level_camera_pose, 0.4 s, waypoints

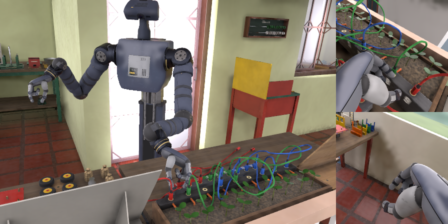R -629 396 1269, 5 92 -39, -84 -17 -52, 15, tips 15 25 124, 15 68 126, 6 43 74, -10 40 66, -21 39 59. L 58 516 771, -3 67 -74, -100 2 6, 16, tips 14 -25 125, 15 -68 125, 6 -44 74, -10 -40 66, -21 -40 59. Base. Camera 611, 1 32 95, 100 -4 0
R343599567505592461416483448015t500500500i500500500m500500500r500500500l500500500 L514629443497567426400502506016t500500500i500500500m500500500r500500500l500500500 B500500500

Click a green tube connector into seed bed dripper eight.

Rr500500499 L508630432489571430401500515017m500500499l500500501
